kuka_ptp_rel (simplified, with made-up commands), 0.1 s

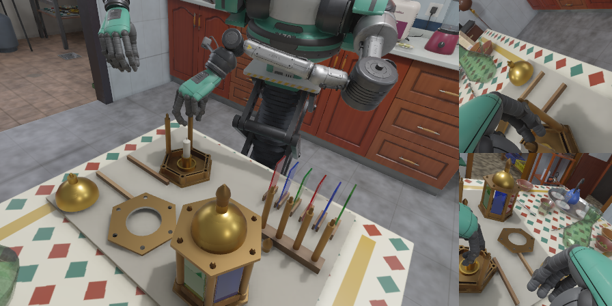R joints 41 100 -33 116 118 -46 -10, 453 -312 246, -2 27 -96, 89 44 10, 30, tips 15 24 124, 21 69 126, 4 69 125, -12 70 122, -28 72 109. L joints 78 13 -82 103 39 -77 58, 451 -138 137, 2 -1 -100, -85 52 -2, 30, tips 15 -24 124, 24 -70 126, 6 -69 125, -10 -42 60, -22 -41 55. Torso joints 228. Base. Camera 1015 194 515, -75 -28 -60, -41 91 10

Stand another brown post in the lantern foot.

R: GRIP(29.7)
L: GRIP(31.9)
L: SET_ring({ring_x 0.0, ring_y 1.1, ring_z 2.3})
L: SET_little({little_x 0.1, little_y -0.4, little_z 1.5})
